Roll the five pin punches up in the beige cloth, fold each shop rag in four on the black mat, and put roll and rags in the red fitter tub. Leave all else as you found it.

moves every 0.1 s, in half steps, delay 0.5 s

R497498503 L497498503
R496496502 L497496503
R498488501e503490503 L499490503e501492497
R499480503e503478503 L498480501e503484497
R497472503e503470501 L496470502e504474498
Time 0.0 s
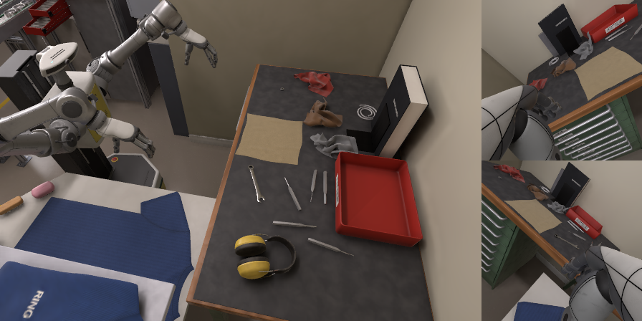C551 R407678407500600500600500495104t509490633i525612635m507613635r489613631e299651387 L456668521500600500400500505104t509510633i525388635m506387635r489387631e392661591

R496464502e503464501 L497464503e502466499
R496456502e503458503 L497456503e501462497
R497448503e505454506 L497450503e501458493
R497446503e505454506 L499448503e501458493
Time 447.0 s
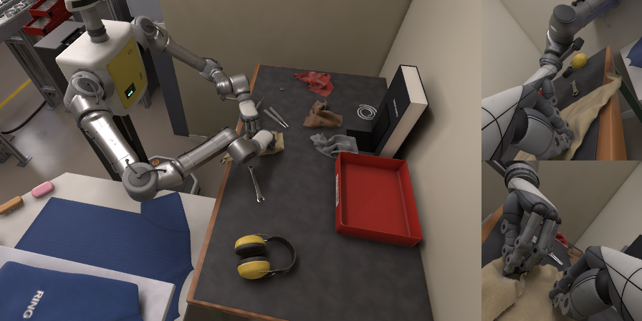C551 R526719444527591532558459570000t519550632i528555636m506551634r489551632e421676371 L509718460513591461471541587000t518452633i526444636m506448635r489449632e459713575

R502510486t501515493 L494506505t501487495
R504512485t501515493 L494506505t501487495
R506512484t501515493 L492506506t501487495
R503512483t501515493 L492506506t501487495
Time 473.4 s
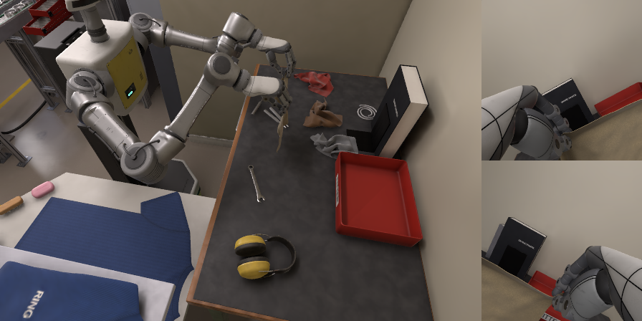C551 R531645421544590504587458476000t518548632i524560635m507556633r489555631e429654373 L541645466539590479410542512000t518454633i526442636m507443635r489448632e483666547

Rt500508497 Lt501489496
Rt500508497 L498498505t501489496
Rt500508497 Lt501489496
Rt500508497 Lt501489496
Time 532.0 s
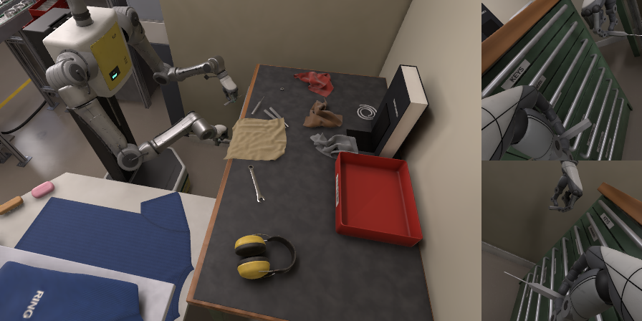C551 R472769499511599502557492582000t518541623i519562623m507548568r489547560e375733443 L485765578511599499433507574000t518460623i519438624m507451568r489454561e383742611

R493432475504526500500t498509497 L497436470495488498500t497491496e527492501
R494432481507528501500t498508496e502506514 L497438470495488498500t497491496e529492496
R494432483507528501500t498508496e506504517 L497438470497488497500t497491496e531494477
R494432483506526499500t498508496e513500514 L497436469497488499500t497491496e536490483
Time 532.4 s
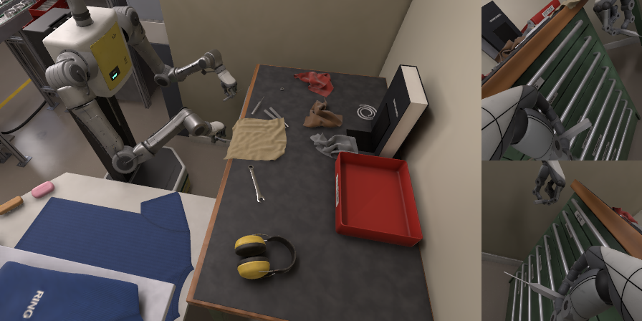C551 R470754491510599506574489567000t518541623i519562623m507548568r489547560e371734441 L484750570511599498426509567000t518460623i519438624m507451568r489454561e387742606

R496432482506526499500t498509496e517498514 L498438468496488500500t497491496e540484501
R497432484506528499500t498509496 L501438469495488498500t497491496e541484494
R499432487506528499500t498509496 L502436471495488498500t497491496
R499438489506528499500t498509496 L503438468495486498500t497491496e545482477
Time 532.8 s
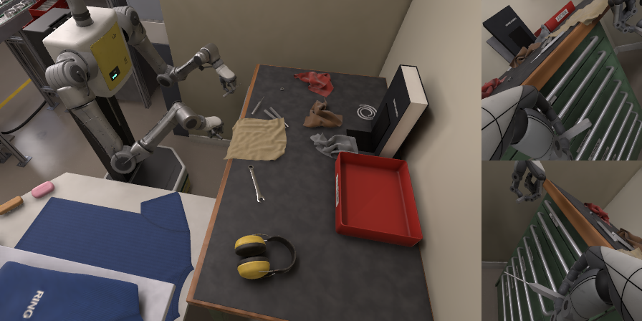C551 R469741487511599508585486551000t518541623i519562623m507548568r489547560e370735443 L484738564513599496421513560000t518460623i519438624m507451568r489454561e392741603

R502444490505530502500t498509496 L508440465497484497500t497491496e553476491
R508442494506528504500t498509496e547480507 L513442466498486501500t497491496e558472482
R514442498505526506500t498509496e556466488 L520444467499488503500t497491496
R521446502506528508500t498509496e563462493 L529448463502490504500t497491496
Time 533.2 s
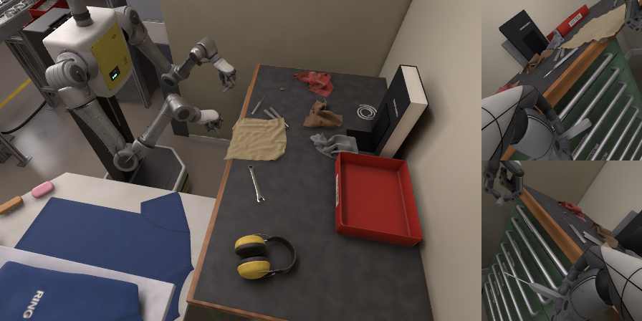C551 R468727483514598511593483532000t518541623i519562623m507548568r489547560e373735446 L484725557514599494416515552000t518460623i519438624m507451568r489454561e400738601

R526454504507528510500t498509496e561462499 L534456463502490505500t497491496
R526466508507524510500t498509496e554462497 L536462468502492505500t497491496e561456483
R522474510503520507500t498509497e545468502 L534470473502492505500t497491496e556456503
R518478510502516505500t498509497e536474506 L528476480502494504500t497491496e542466496
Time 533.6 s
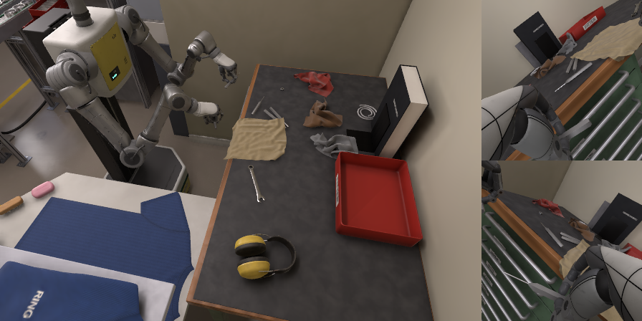C551 R470715482514598513598485510000t518541623i519562623m507548568r489547560e382731448 L488712550515599493411516542000t518460622i519438624m507451568r489454561e412733596

R515480509502514505500t498509496e529476502 L522480486501494502500t497491496e527476488
R511486504502510504500t498509496e522480494 L516484486t497491496
R507490501501506502500t498508496e515484489 L508490490500498500500t497491496
Rt498508496e507492492 L503494497t497491496
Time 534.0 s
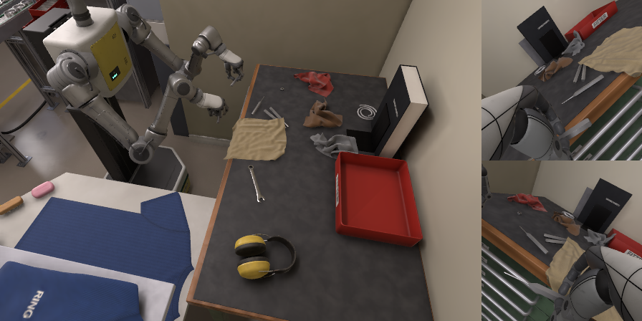C551 R476707483510598515599492491000t518541623i519562623m507548568r489547560e394724448 L496705543510599496407511536000t518460622i519438624m507451568r489454561e425723592

Rt498508496 L500496500t497491496
R496496502502500499500t498509496 Lt497491496
Rt498509496 Lt497491496
R498498501t498509497 Lt497491496 B501499500
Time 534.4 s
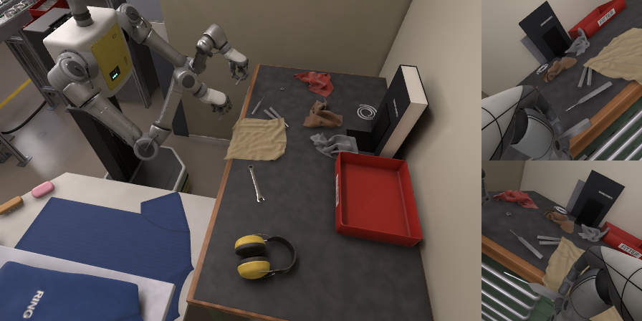C551 R479705484508598516598495483000t518541623i519562623m507548568r489547560e398719447 L500702540509600497406509534000t518460622i519438624m507451568r489454561e430719589

Rt498509497 Lt497491496 B508495500
Rt498509496 Lt497491496 B519488500
Rt498509496 Lt497491496 B530482499
Rt498509496 Lt497491496 B539477499
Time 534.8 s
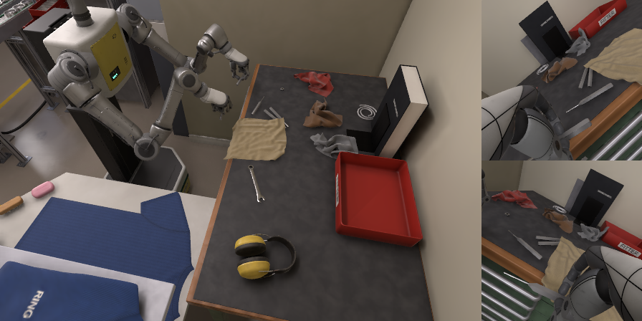C551 R479704484508598517598495482000t518541622i519562623m507548568r489547560e399719447 L500702540509600497406509534000t518460622i519438624m507451568r489454561e430719589

Rt497509496 Lt497491496 B545473499
Rt497509496 Lt497491496 B546472499
Rt497509496 Lt497491496 B543473499
Rt497509496 Lt497491496 B538476499
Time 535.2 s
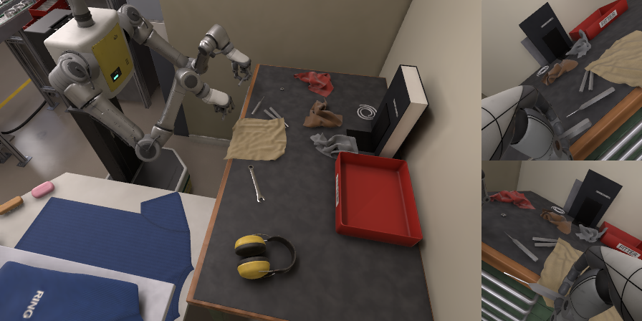C551 R485704479508598516598495482000t518541623i519562623m507548568r489547560e405719441 L506702534509600497406510534000t518460622i519438624m507451568r489454561e436719583

Rt497509496 Lt497491496 B530482499
Rt497509496 Lt497491496 B519488499
Rt497509496 Lt497491496
Rt497509496 Lt497491496
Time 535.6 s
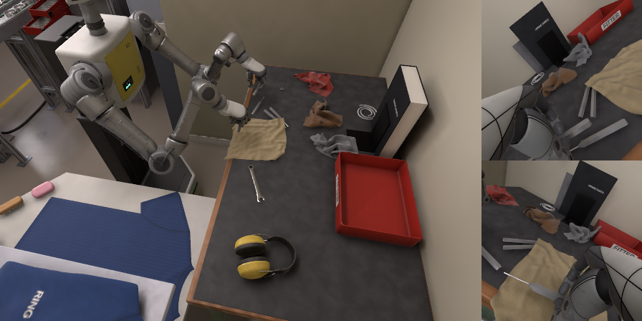C551 R502705461508598517598495482000t518541623i519562623m507548568r489547560e421719425 L523702517509600497406509534000t518460622i519438624m507451568r489454561e453719567

Rt497509496 Lt497491496
Rt497509496 Lt497491496
Rt497509496 Lt497491496
Rt497509496 Lt497491496
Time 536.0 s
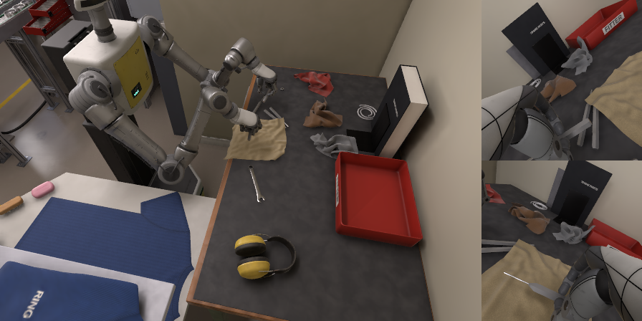C551 R509705453508598517598495482000t518541623i519562623m507548568r489547560e428719417 L530702509509600497406509534000t518460622i519438624m507451568r489454561e460719559

Rt497509496 Lt497491496
Rt497509496 Lt497491496
Rt497509496 Lt497491496
Rt497509496 Lt497491496
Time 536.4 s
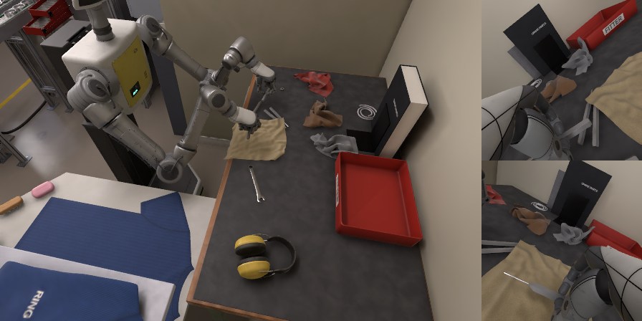C551 R509705454508598517598495482000t518541623i519562623m507548568r489547560e428719418 L530702510509600497406509534000t518460622i519438624m507451568r489454561e460719559

Rt497509496 Lt497491496
R498504501t497509496 Lt497491496
R498508501503500501500t497509496 Lt497491496
R498514501505502502500t497509496 Lt497491496
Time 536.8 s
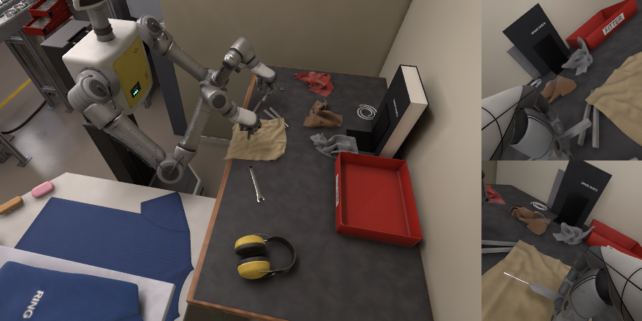C551 R509704454508598517598495482000t518541623i519562623m507548568r489547560e428719418 L530702510509600497406509534000t518460622i519438624m507451568r489454561e460719559

R499520503505502502500t497509496 Lt497491496
R499528503505502502500t497509496 Lt497491496
R499532503506502504500t497509496 Lt497491496
R501534502506500504500t497509496 Lt497491496
